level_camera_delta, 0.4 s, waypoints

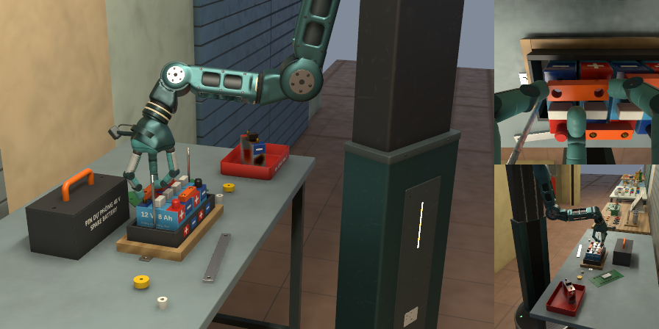R -199 549 1334, 2 100 -1, 75 -1 66, 38, tips 0 -40 152, 37 21 152, 0 0 137. Base. Camera 1450, 0 35 94, 100 0 0

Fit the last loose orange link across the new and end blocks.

R500514500501499502492t500524493i468483488m491505508 B500500500
